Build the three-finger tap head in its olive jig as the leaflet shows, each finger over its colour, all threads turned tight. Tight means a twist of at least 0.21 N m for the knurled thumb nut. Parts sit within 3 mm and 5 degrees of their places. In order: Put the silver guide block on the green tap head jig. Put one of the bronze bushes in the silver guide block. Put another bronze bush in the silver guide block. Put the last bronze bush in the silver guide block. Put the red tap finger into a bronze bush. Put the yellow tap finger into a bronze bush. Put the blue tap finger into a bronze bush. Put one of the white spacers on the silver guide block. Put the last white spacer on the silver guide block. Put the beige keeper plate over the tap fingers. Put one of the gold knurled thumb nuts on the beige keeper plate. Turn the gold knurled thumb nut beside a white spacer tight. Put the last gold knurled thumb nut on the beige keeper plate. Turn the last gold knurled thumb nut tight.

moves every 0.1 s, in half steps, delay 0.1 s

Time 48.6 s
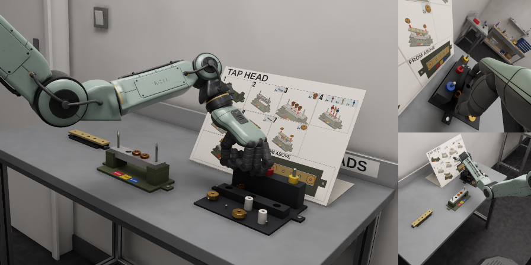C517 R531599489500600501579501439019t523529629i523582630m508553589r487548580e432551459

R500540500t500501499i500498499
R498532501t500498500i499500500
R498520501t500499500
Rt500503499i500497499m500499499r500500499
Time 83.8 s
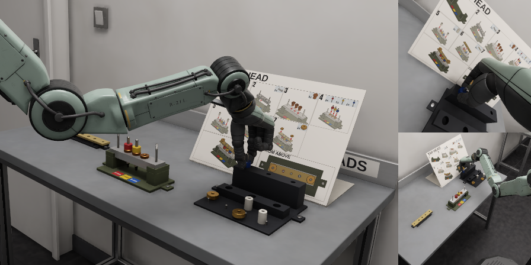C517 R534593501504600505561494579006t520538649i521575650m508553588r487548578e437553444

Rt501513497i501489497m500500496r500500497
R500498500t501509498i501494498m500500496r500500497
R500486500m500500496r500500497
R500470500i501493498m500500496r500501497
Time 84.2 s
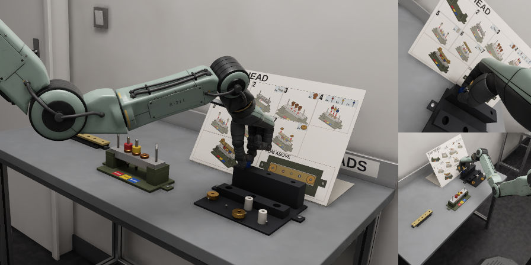C517 R534593501504600505561494579006t519539649i521575650m508553583r487548574e437553444

R500446500m500500496r500501497
R497424503t501510497i501491498m500500497r500501497
R481412503t502512497i502489497m500501497r500501498
R461414504t502513496i502487496r500501498
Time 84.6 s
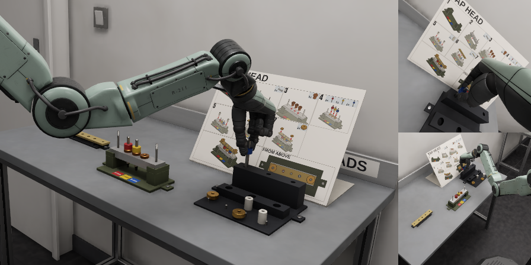C517 R534582501504600505561493579006t519539649i521575650m508553578r487550570e439551445

R434428505t502514496i502485496r500502499
R414446506t502516495i502484495
R401462509t502517495i503483495
R397474510
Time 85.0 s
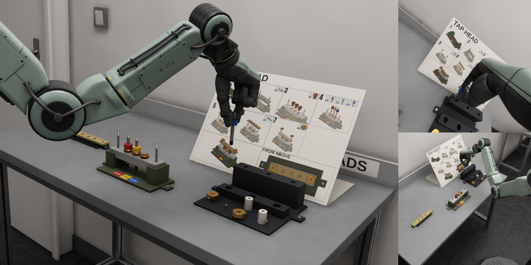C517 R523567502505600505562493579006t519540649i521575650m508554576r487551568e434555446

R396486509
R394494510
R394506510
R394516510498500504500
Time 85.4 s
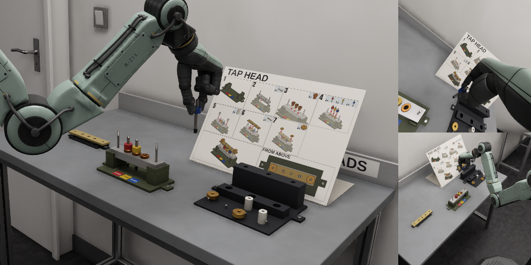C517 R501561504505600505562493578006t519540649i522575650m508554576r487552568e422562446

R401530509
R413542508
R436550504
R459550503
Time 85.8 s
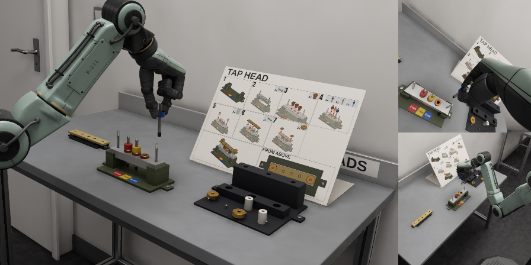C517 R477567506504600505562494578006t519540649i522575650m508554576r487552568e406570443

R478542502t502514496i501486496
R490528501t502509497i501491497r499500499
R496514501t502507498i501493498
Rt501508498
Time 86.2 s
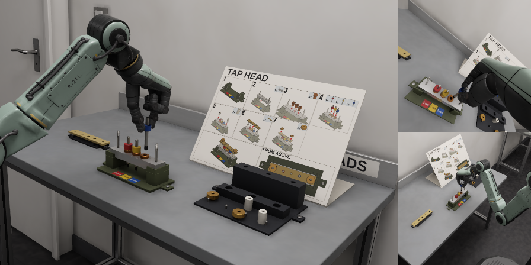C517 R471576507504600504562494578006t520539649i521575650m508554576r486552568e398573439

R500500500
hold
hold
R500504500
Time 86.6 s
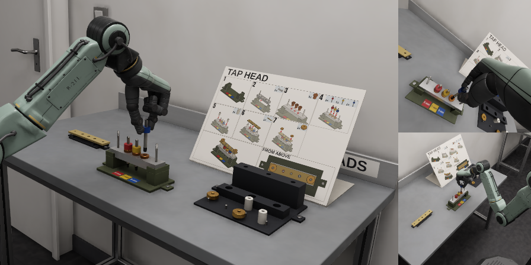C517 R470576507503600504562494579007t520539649i521575650m508554576r486552567e397573439

R499510498499498498500
R497512500
R498510501
R500510500
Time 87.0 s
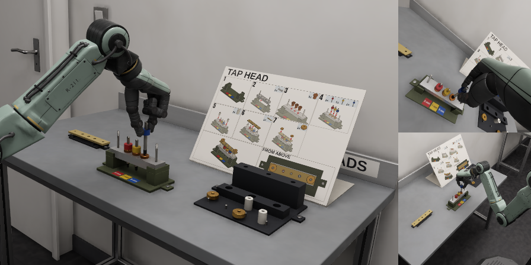C517 R470578506504600504561495579007t520539649i521575650m508554576r486552567e396574438

R500510500
R500510500
R500510500
R500512500
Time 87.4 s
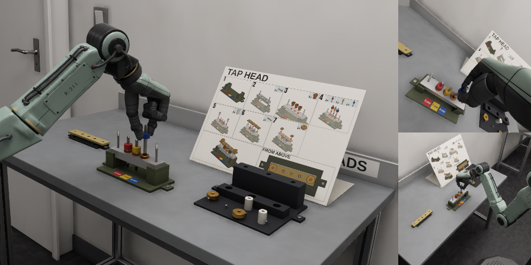C517 R470580507504600504561495579007t520539649i521575650m508554576r486552567e395574438

R500512500
R500510500
R500510500
R500510500
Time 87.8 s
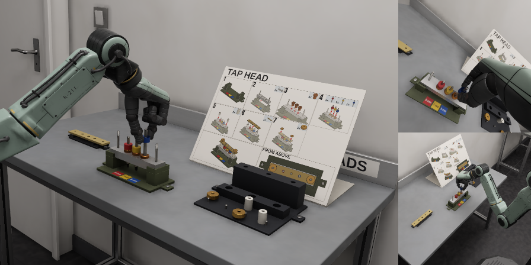C517 R470583507504600504561495579007t520539649i521575650m508554576r486552567e394574437

R500510500
R500510500
R500512500
R499512498
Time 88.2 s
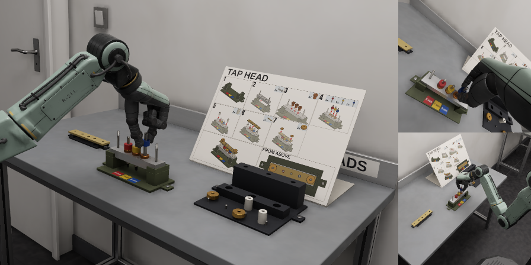C517 R470585507504600504561495579007t520539649i521575650m508554576r486552567e393575436

R499510498
R500510500
R500510500
R500512500
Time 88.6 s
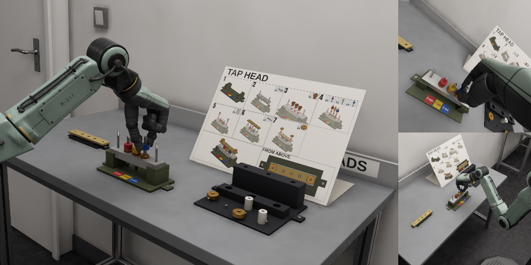C517 R470588507504600504561494579007t520539649i521575650m508554576r486552567e392575435

R500512500
R500510500
R500508500
hold
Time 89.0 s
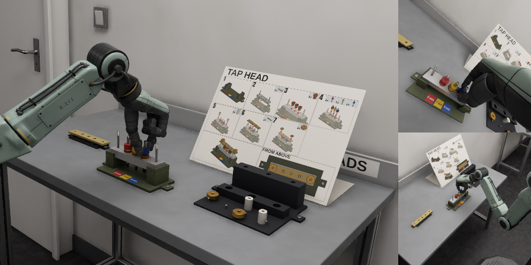C517 R470590506504600504561495579007t520539649i521575650m508554576r486552567e391575434

R500502500
hold
hold
Rt501506498i500494498
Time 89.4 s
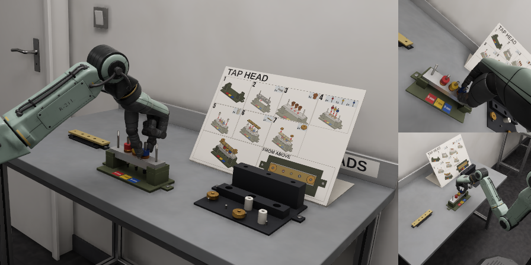C517 R470591507504600504561494579007t520539649i521575650m508554576r486552567e390575434

R500502500t500502500i500498500
Rt500499500i500501500
R500496500
R500476500500504500500t500499500i500501500
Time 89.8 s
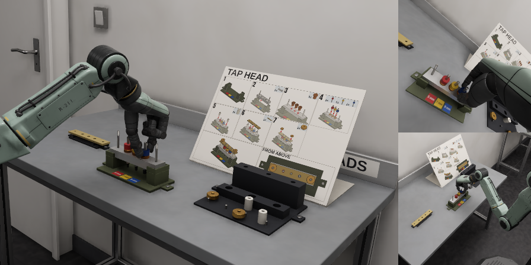C517 R470591506504600504561494579009t520537649i521576650m508554576r486552567e390575434

R502454499500510500500i500501500
R511442494500520500500t500497500i500503500m500500501r500499501
R521442488500532500500t500493500i499506500m500499506r500498506
R530456483500536500500t500490500i498509500m500500507r501497509
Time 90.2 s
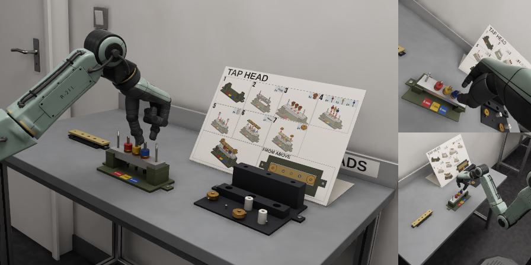C517 R472581505504600504570494571012t519535649i521579650m508554576r486551568e393575437

R536472481500538500500i499506500m500500507r501497508
R539488478500538500500m500501505r500499506
R542496478499536498500m500500503r500500504
R542502475499536498500m500500503
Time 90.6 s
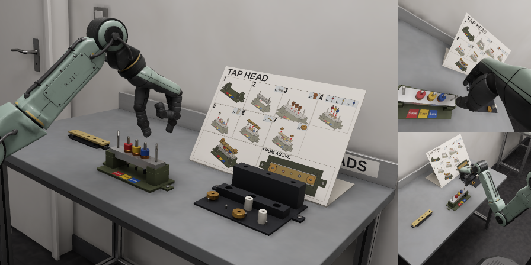C517 R479576502505600503586494551024t519527649i520586650m508553584r487548577e397573440

R545506476500538500500
R548510473499538498500m500500502
R549514472499536498500m500500502
R549518472499536498500
